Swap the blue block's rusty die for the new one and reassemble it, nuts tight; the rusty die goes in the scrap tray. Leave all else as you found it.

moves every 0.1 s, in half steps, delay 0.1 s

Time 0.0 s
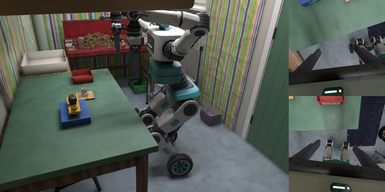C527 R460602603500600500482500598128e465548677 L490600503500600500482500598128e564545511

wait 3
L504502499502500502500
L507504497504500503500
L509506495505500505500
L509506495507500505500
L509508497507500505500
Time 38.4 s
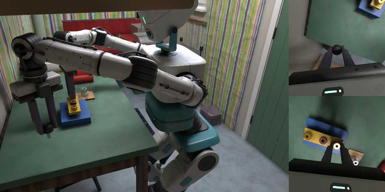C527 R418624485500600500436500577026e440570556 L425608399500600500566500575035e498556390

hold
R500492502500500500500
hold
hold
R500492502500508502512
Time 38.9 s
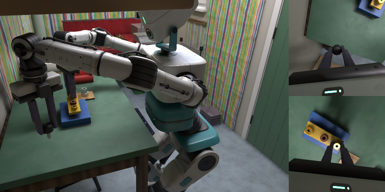C527 R418624485500600500432500574026e440570556 L425608399500600500566500575035e498556390

R500492502500520502500
R500492502500558500500
R500496500500598500500
R500502498500614500500
R502502498500616500500e506482499
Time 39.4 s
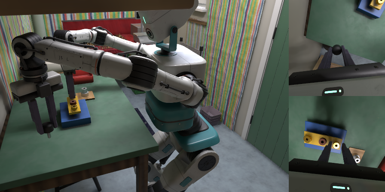C527 R418623486499600500480500598038e441568556 L425608399500600500566500575035e498556390

R502500498500618500500
R500500498500618500500
R500502500500618500500
R500500502498618500500e508480501
R502500500498618500500
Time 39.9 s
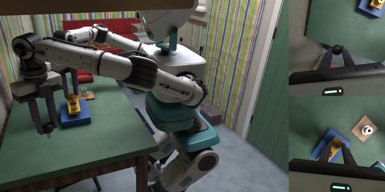C527 R418623485500600501579500561038e443563556 L425608399500600500566500575035e498556390

R500500500500618500500
R500502500500616500500
R500500500500616500500e510480500
R500500500500618500500
R500500500500618500500
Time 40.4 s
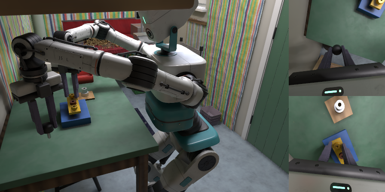C527 R418623485500600500589500455038e445558555 L425608399500600500566500575035e498556390

R500500500500618500500e512478498
R500500500500616500500
R500500500500616502500
R500500500500618500500e517474493
R500500500500618500500
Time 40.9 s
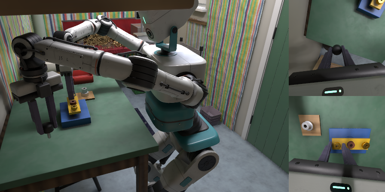C527 R418623485500600500499500400038e449552554 L425608399500600500566500575035e498556390

R500500500500618500500
R502500500500616500500
R502500500500616500500
R500500500500618500500
R500502502500610500500e521474483
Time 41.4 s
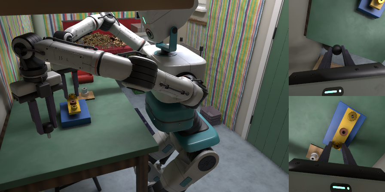C527 R418624485500600500409500458038e454546551 L425608399500600500566500575035e498556390

R500500500500568500500
hold
hold
hold
R500500502500494500477
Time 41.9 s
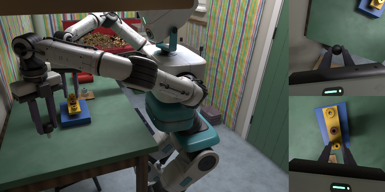C527 R418624485500600500400500498038e456543550 L425608399500600500566500575035e498556390

R500500502500482500500
R500500500500442500500
R500500500500402500500
R500500500500386500500
R500500500500384500500
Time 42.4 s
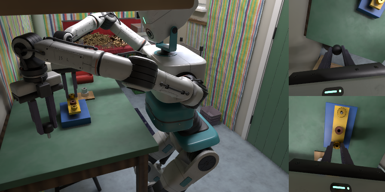C527 R418623486500600500415500447026e452548552 L425608399500600500566500575035e498556390

R500498500500382500500
R502498500500382500500e487520508
R502498500500384500500
R502498500500384500500
R502498502500382500500
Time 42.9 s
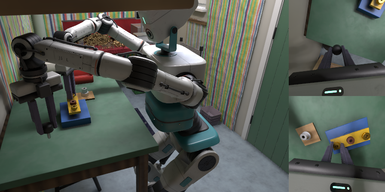C527 R418623485500600500510500401026e448554555 L425608399500600500566500575035e498556390

R502498502500382500500
R502496502500382500500e490516502
R502496502500382500500
R502496502500382500500
R499496504500384500500
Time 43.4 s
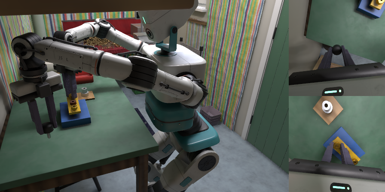C527 R418623485500600500594500466026e444560556 L425608399500600500566500575035e498556390

R499496504500384500500e494514501
R499496504502382500500
R499494504502382500500
R499494504500384500500
R497494504500384500500
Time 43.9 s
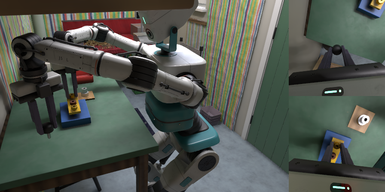C527 R419623485500600500571500570026e442566556 L425608399500600500566500575035e498556390

R498494502500382500500e496508499
R498494502500382502500
R498494502500382502500
R498492502500382502500
R498492502500392502500
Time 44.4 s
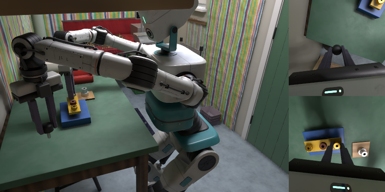C527 R419623485500600500468500595026e441570556 L425608399500600500566500575035e498556390

R498492500500434500500
R498492500500476500500
hold
hold
R498492500500508502512
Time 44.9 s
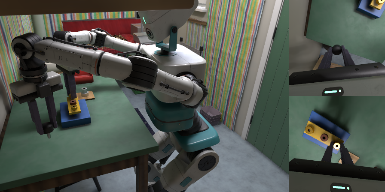C527 R419623485501600500432500573026e440571555 L425608399500600500566500575035e498556390

R498492500500520502500
R498494500500560502500e506484503
R498494500500600502500
R498494500500616502500
R500498500500618500500
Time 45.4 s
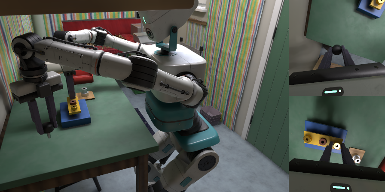C527 R418622486500600500479500598038e441568556 L425608399500600500566500575035e498556390

R500500500500618500500e508482501
R500502500500618500500
R500500500500618500500
R500500500500618500500
R502500498500618500500e510480502
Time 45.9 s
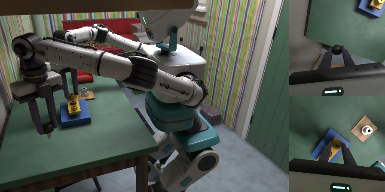C527 R418623486500600500586500552038e443564556 L425608399500600500566500575035e498556390

R500500500500616500500
R500500500500616502500
R500502500500618502500
R500500500500618500500e510478498
R500500500500618500500
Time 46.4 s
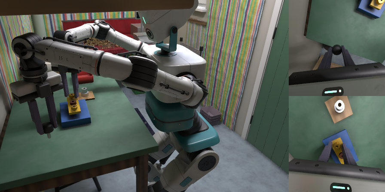C527 R418623485500600500589500455038e445558555 L425608399500600500566500575035e498556390

R500500500500618500500
R500500500500616500500
R500500500500616500500e517474497
R500500500500618500500
R500500500500618500500
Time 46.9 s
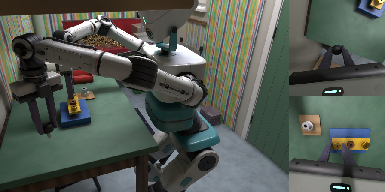C527 R418623485500600500499500400038e449552554 L425608399500600500566500575035e498556390

R500500500500618500500
R502500500500616500500
R500500500500616500500
R500502502502618500500e523472483
R500500500502610500500
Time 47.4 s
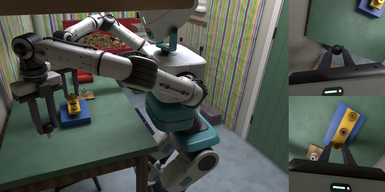C527 R418623485500600500409500458038e454546551 L425608399500600500566500575035e498556390

R500498500500568500500
hold
hold
hold
R500502500500494500477
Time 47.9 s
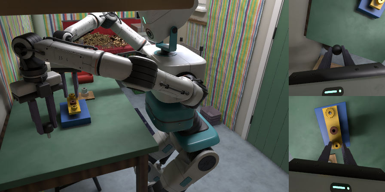C527 R418623485500600500400500498038e455544550 L425608399500600500566500575035e498556390

R500502500500482500500
R502500500500442500500
R502498500500402500500
R500498500500386500500
R500498500500384500500
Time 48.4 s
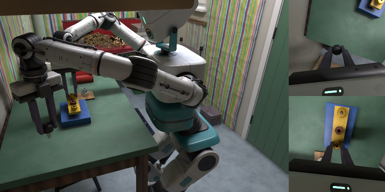C527 R418623485500600500415500447027e452548552 L425608399500600500566500575035e498556390

R500498500500384500500e486520510
R500498500500382500500
R500496500500382500500
R502496500498382500500
R502496500498382500500
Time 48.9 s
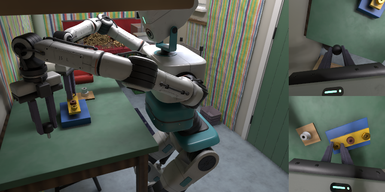C527 R418623485500600500511500401027e447555555 L425608399500600500566500575035e498556390

R502496502500384500500e491516505
R502496502500384500500
R500496502500382500500
R500494502500382500500
R500494502500382500500
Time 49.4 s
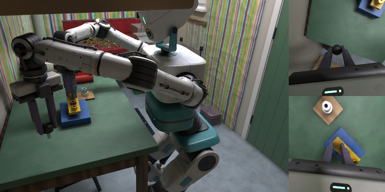C527 R418623485500600500594500466027e444561556 L425608399500600500566500575035e498556390

R500494502500382500500e494512501
R500494502500384500500
R500494502500384500500
R500494502500382500500
R500492502500382500500
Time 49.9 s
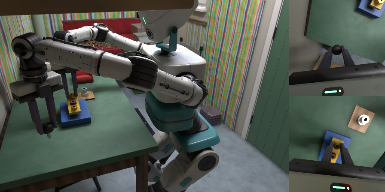C527 R418623485500600500572500570027e442566556 L425608399500600500566500575035e498556390

R500492502500382500500e496508497
R500492502500382500500e498506500
R498492502500382500500e497508495
R500498500502384500500
R502500498500392500500
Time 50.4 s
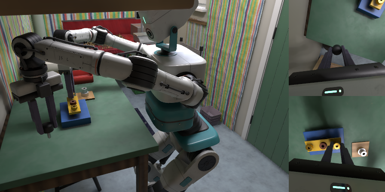C527 R418622486500600500468500595027e441569556 L425608399500600500566500575035e498556390

R502500500500432500500
R500500500500476500500
hold
R500500500
R500498500
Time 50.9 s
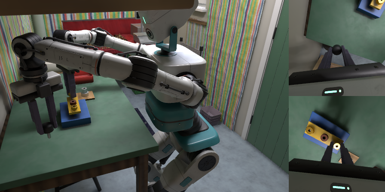C527 R418622485500600500433500574027e440570555 L425608399500600500566500575035e498556390

R500488500
R500476502500506500500
R490470511500542502500
R477474521500580502500
R460496534500598500500
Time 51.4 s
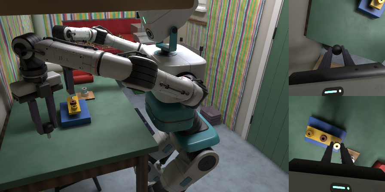C527 R416617488499600500459500591027e441567556 L425608399500600500566500575035e498556390

R446520546500600498500e502500525
R441540552500600500500
R444550548500600502500
R453558543500600500500
R460558534500600500500
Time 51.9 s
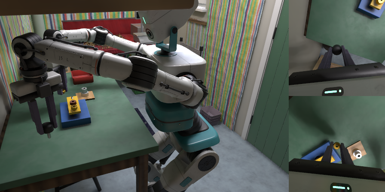C527 R401628500500600500551500586027e441571563 L425608399500600500566500575035e498556390

R474552522500600502500
R486544512500592502500
R495534505500556500500
R498526502500520500500
R500518500
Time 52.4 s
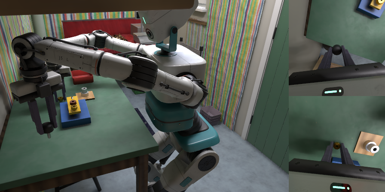C527 R397639504500600500593500538027e440575565 L425608399500600500566500575035e498556390

R502510500e500500502
Re500494498
R500500500
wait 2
R500500500500500500517
hold
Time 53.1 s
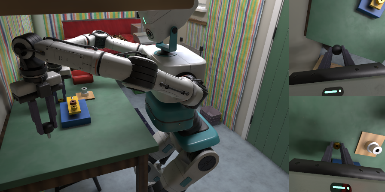C527 R397640504500600500592500538027e440575566 L425608399500600500566500575035e498556390

hold
hold
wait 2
R500498500
R500492500
R500484498
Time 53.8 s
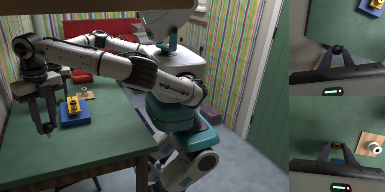C527 R397640504500600500593500538044e440575566 L425608399500600500566500575035e498556390

R500476500
R502466498500526500500
R505456495500570500500
R513450484500600500500
R523444469500608500500
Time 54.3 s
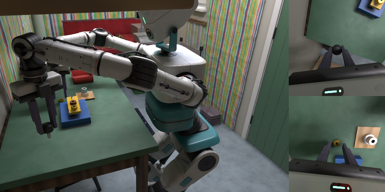C527 R398631503500600500600500504044e441570563 L425608399500600500566500575035e498556390

R532446452500610500500e512456463
R539454443500612500500
R544464438500610500500
R546472436500610498500
R547476432500612500500
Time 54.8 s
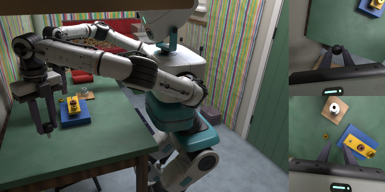C527 R408619488500600500554500416044e445560552 L425608399500600500566500575035e498556390

R547482430500610500500
R547488430498610500500e524470447
R547494430498612500500
R545498434500612500500
R542506440500610500500
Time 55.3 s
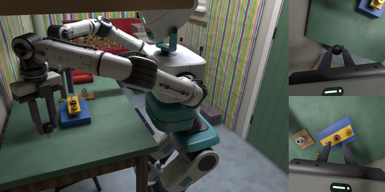C527 R421615469500600500453500412044e451552536 L425608399500600500566500575035e498556390

R534512453500610500500
R523518469500610500500
R511516483500586500500
R505508495498540500500
hold
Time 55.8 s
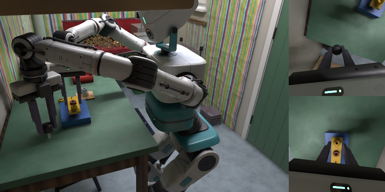C527 R428619460500600500401500483044e455550530 L425608399500600500566500575035e498556390

R500498502500500500500
hold
hold
R500516500500506500500
R500532500500512500500
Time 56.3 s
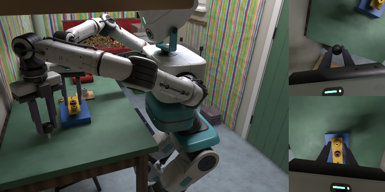C527 R428619460500600500401500484044e455550530 L425608399500600500566500575035e498556390

R500530500500510500500
R500518500
R500508500
hold
hold
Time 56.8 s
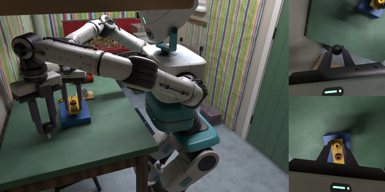C527 R428624460500600500400500490044e454551530 L425608399500600500566500575035e498556390

R500500500500500500472
hold
hold
hold
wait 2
R500500500500492500500
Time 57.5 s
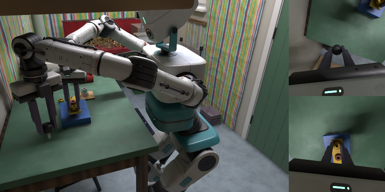C527 R428624460500600500400500490026e454551530 L425608399500600500566500575035e498556390

R500500500500450500500
R500498500500406500500
R500498500500386500500
R500498500500382500500e487516506
R500498500500382500500
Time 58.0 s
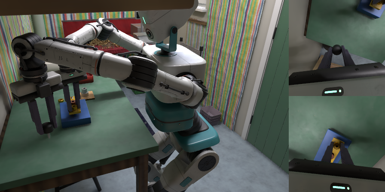C527 R428624460500600500439500420026e451555531 L425608399500600500566500575035e498556390

R500498500500382500500
R500498500500384500500
R500496500500384500500
R500496502500382500500
R500496502500382500500
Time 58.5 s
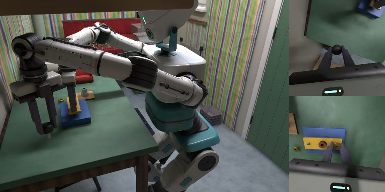C527 R428624459500600500545500411026e448561532 L425608399500600500566500575035e498556390

R500496502500382500500e494510499
R500496502500382500500
R500496502500384500500
R500494502500384500500
R500494502500382500500
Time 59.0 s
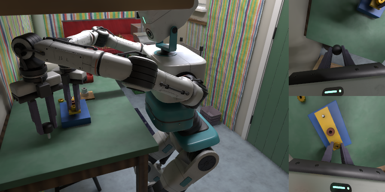C527 R428624459500600500600500501026e446565532 L425608399500600500566500575035e498556390

R500494502500382500500
R500494502500382500500
R500494502500382500500
R500494502500384500500
R498492502500384500500
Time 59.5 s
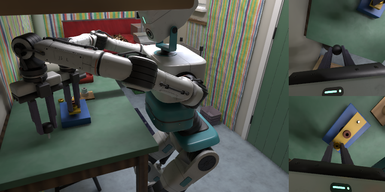C527 R428624459500600500532500595026e444569532 L425608399500600500566500575035e498556390

R498492502500382500500e500502498
R498492502500382502500
R498492502500382502500
R498492502500390502500
R498492500500432502500
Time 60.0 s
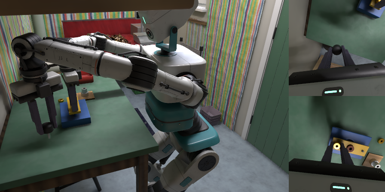C527 R428624460500600500438500579026e443572532 L425608399500600500566500575035e498556390

hold
hold
hold
R498492500500506502512
R498492500500520502500
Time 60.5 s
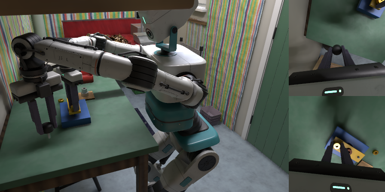C527 R428624460500600500432500573026e443572531 L425608399500600500566500575035e498556390

R498492500500558502500
R498492500500596502500
R498492500500616502500
R498492502500620502500
R498494502500620502500
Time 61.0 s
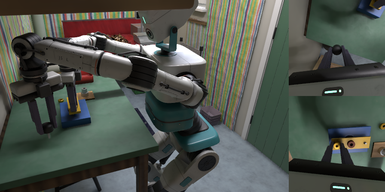C527 R428624459500600500508500600026e444570532 L425608399500600500566500575035e498556390

R498494502500618500500e508478501
R502500500500618500500
R502500498500616500500
R502500498500616500500
R500500500500616500500
